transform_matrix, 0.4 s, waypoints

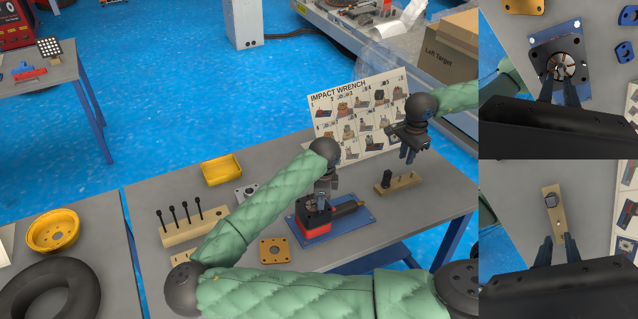R 564 -231 133, 0 0 -100, 98 -19 0, 24. L 585 119 123, 0 0 -100, 75 -66 0, 18. Camera 3 675 1035, 66 -33 -67, -52 -85 -9
right matrix: 0.191 0.982 0.003 0.564 0.982 -0.191 -0.001 -0.231 0.000 0.003 -1.000 0.133; gripper: 0.024
left matrix: 0.657 0.754 -0.003 0.585 0.754 -0.657 -0.001 0.119 -0.003 -0.002 -1.000 0.123; gripper: 0.018

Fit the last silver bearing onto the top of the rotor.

right matrix: 0.190 0.982 0.004 0.564 0.982 -0.190 -0.002 -0.231 -0.001 0.004 -1.000 0.134
left matrix: 0.717 0.697 -0.003 0.604 0.697 -0.717 -0.001 0.109 -0.003 -0.002 -1.000 0.158; gripper: 0.024
